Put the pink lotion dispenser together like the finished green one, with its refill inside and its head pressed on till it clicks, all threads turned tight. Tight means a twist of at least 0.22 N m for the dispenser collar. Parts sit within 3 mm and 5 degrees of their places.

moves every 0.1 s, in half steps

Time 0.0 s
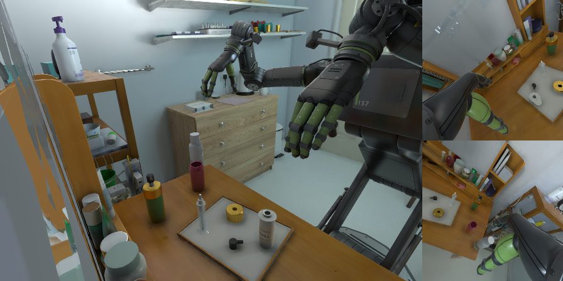C523 R507540454500600500415500448096t515488623i521606624m504606625r487607622l472604602e549538522 L545541345500600500585500553096t515512623i521394624m504394625r487393622l472396602e629526327

R504498500 L504498500
B502498495
R502496499 B509494483
B517489467
R494502501 B525483453
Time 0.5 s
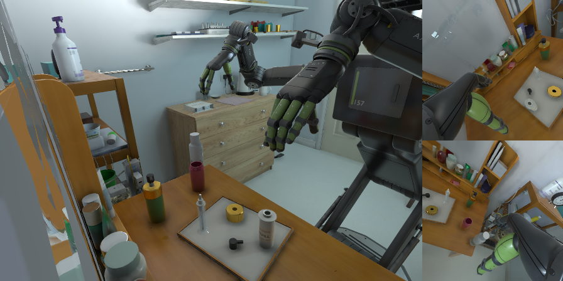C523 R505539461500600500412500452096t515488623i521606624m504606625r487607622l472604602e549538527 L538541350499600500588501548096t515512623i521394624m504394625r487393622l472396602e619526328

B531478441
L493500504 B535475434
B536474430
B534475433
B531477438
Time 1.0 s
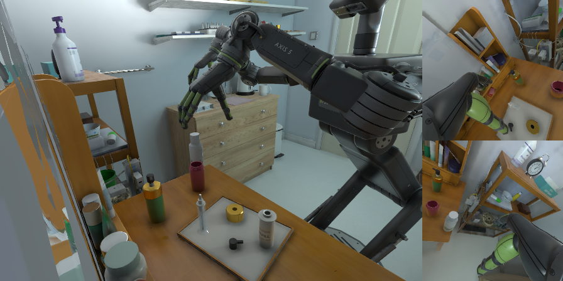C523 R490540501501600500403501474096t515488623i521606624m504606625r487607622l472604602e551538554 L495542384500600500597500526096t515512623i521394624m504394625r487393622l472396602e571526343

B527481448
B520486461
B512492477
hold
hold
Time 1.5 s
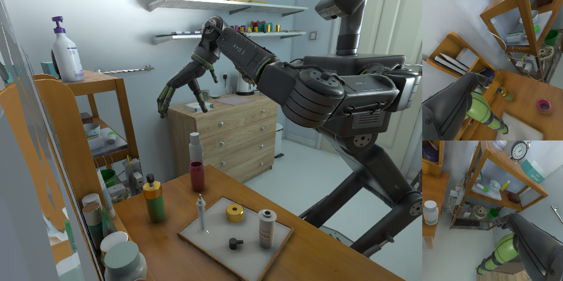C523 R487540522501600500401501487096t515488623i521606624m504606625r487607622l472604602e554538567 L478541406500600500599500514096t515512623i521394624m504394625r487393622l472396602e548526355

hold
hold
hold
hold
hold
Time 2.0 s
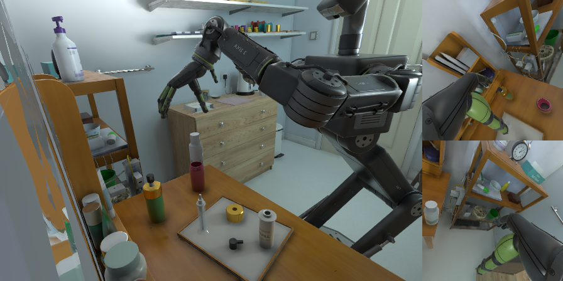C523 R488540521501600500401501486096t515488623i521606624m504606625r487607622l472604602e554538566 L479541405500600500599500514096t515512623i521394624m504394625r487393622l472396602e548526355

hold
hold
hold
R502498499
Li501500500r500505501
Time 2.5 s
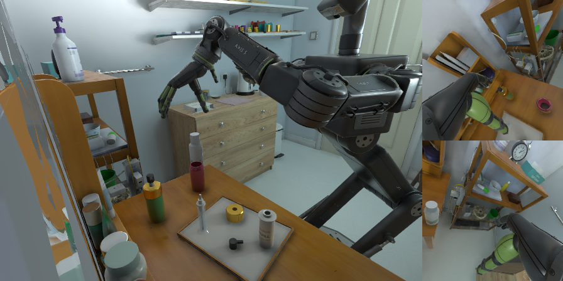C523 R488540521501600500401501486096t515488623i521606624m504606625r487607622l472604602e554538566 L479541405500600500599500514096t515512623i521394624m504394625r487393622l472396602e548526355

Lm501500500r500528499l501515506
Li502500500m502500500r501560478l505546502
Lr502559452l507563477
Lr504534448l506547454
Ll503518458
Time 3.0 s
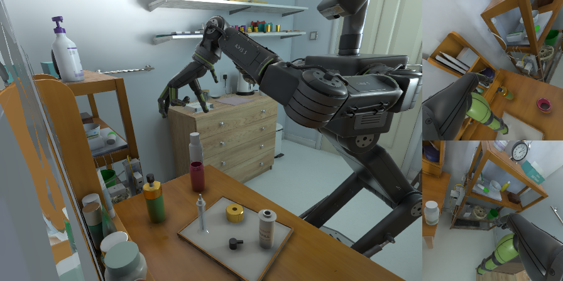C523 R488540521501600500401501486096t515488623i521606624m504606625r487607622l472604602e554538566 L479541405500600500599500514096t515512623i523394624m506394625r490461573l479463573e548526355

Ll500500480
Lr500499497l501500496
R504500491497502502500t500505501i500495501m500495500r500495500l500497502 L505492497t500491501i501512501m500509500l501500497
R504504475490508506500 L509480492t500488501i501515501m500512500r500500499
R506512450479518512500m500495500r500495500l500497502 L521486481t500487501i500513500m500512500
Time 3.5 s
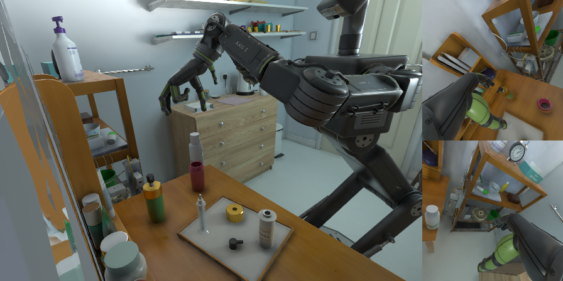C523 R488541517497600495400497491094t515493624i521601625m504602625r488602622l472602604e554539567 L480539404500600500599500514082t515502624i524408625m506403625r490460566l479461560e549525355

R507522420464530518500i500499500 L548524459500498500500t500489500i500504500m500511500
R509528396454538524500 L569560440t500494500i500504500m500505500
R510532386450540526500 L577576430502498499500t500496500m500505500
R509534384450540526500 L577578430502498499500t500494500i500505500
R509536387450540526500e459574441 L578578435500496500500t500499500i500501500
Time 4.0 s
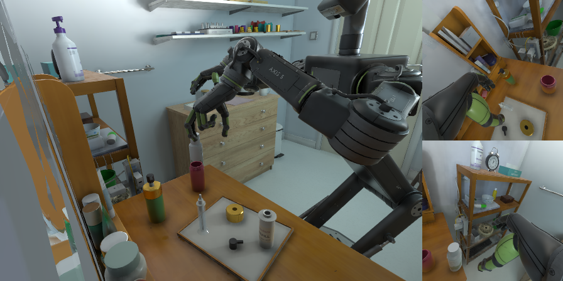C523 R489549488468586461407479530092t515493624i521600625m504600625r488601622l472601604e553550563 L498556388499600500599501516064t515492624i524414625m506412625r490460566l479461560e563536337

R508532401454536524500 L568566442
R507520432466526517500 L547546461
R504510459478516510500 L528526477501500497500i500499500
R502508471485512506500 L523518484
R504510470488512507500 L523518484
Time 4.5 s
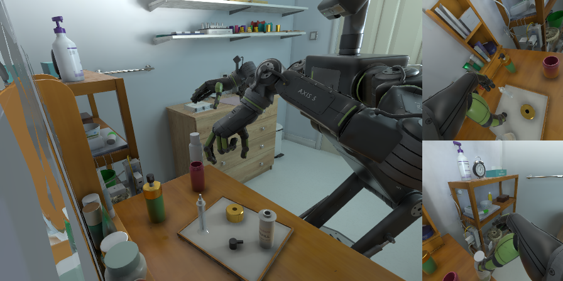C523 R489553472449569449418478553092t515493624i521600625m504600625r488601622l472601604e545563549 L508567380500600500599500517066t515494624i524413625m506413625r490460566l479461560e578541326

R505508465486510508500e478474490 L522520483500498500500
R505508465486510508500e470416512 L521520481
R504508470486512508500e464380509 L522520483
R504510470485512506500e462372494 L525520483
R502510471485512506500e463380473 L524520482
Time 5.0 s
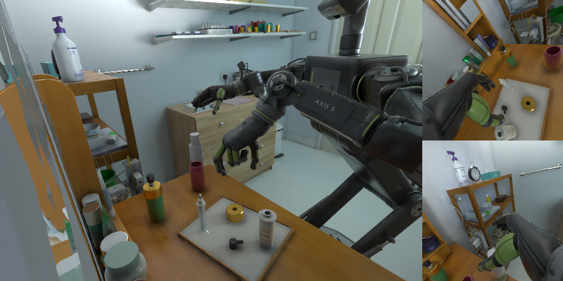C523 R489556462438558447426480564092t515493624i521600625m504600625r488601622l472601604e537543548 L514573374500600500598500518066t515494624i524413625m506413625r490460566l479461560e586543322

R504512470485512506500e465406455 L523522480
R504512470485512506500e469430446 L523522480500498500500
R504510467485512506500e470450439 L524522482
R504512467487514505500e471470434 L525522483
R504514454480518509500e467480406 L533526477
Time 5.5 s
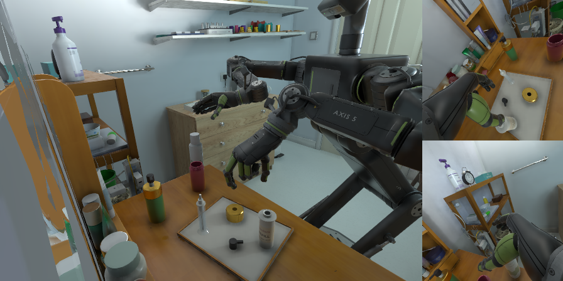C523 R490558454429547447434485574092t515493624i521600625m504600625r488601622l472601604e528525533 L519578370500600500598500519066t515494624i524413625m506413625r490460566l479461560e596543319

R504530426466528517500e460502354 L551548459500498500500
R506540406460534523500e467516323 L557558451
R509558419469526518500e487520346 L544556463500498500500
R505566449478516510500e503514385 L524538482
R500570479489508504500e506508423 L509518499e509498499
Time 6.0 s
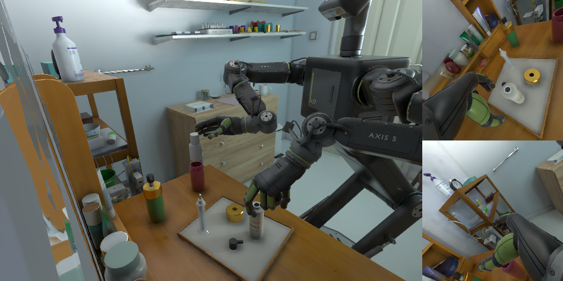C523 R490572434413521456455499589092t515493624i521600625m504600625r488601622l472601604e523528495 L530593360500600500598500520066t515494624i524413625m506413625r490460566l479461560e613540316

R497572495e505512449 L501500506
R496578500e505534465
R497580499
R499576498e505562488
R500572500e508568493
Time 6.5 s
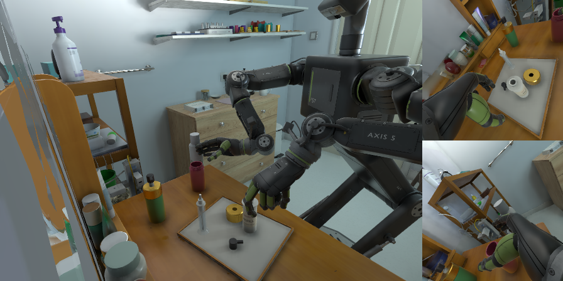C523 R489591434413520456455500589092t515493624i521600625m504600625r488601622l472601604e524538486 L530593360500600500598500520066t515494624i524413625m506413625r490460566l479461560e613539316

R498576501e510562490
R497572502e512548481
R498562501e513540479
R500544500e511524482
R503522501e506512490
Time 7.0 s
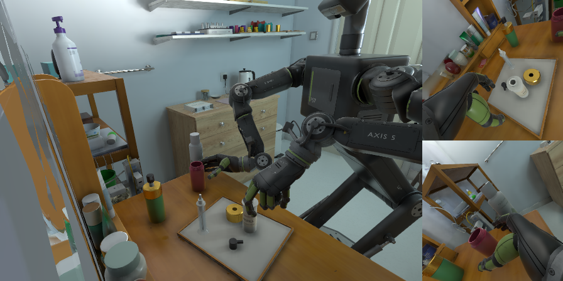C523 R488609433413520456455500589092t515493624i521600625m504600625r488601622l472601604e527550482 L530592360500600500598500520066t515494624i524413625m506413625r490460566l479461560e613539316

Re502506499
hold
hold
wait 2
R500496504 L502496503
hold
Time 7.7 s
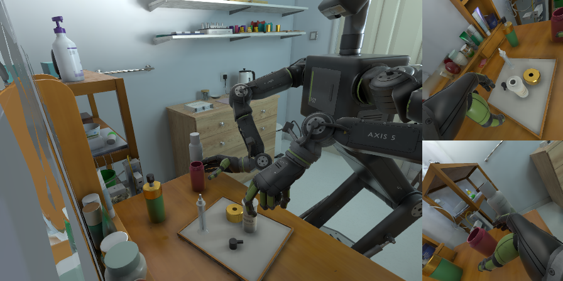C523 R488610434413521456455500589092t515493624i521600625m504600625r488601622l472601604e527551483 L530592360500600500598500520066t515494624i524413625m506413625r490460566l479461560e613539316

R502496503
hold
hold
L499478505
L493464516
L472476548
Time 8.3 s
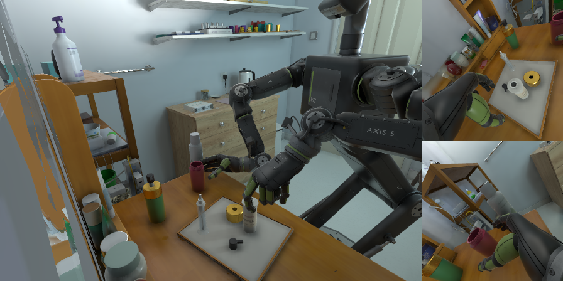C523 R488609434413521456455500589092t515493624i521600625m504600625r488601622l472601604e527551483 L529589362500600500598500520066t515494624i524413625m506413625r490460566l479461560e612539316

L454498577
L460514567e414540524
L478522538e457518513
L495514515
hold
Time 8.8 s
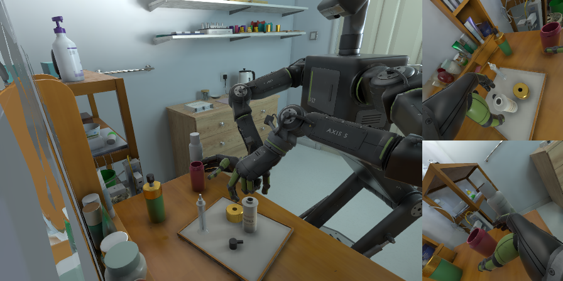C523 R488610434413521456455500589092t515493624i521600625m504600625r488601622l472601604e527551483 L521592374500600500598500520066t515494624i524413625m506413625r490460566l479461560e595547320

hold
hold
R488504495t500506500i500495500m500495500r500495500l500496502 L499510503t500495500i500505500m500505500
R475510489 L500524504
R468510484t500506500i500495500m500495500r500495500 L502532503t500495500i500505500m500505500
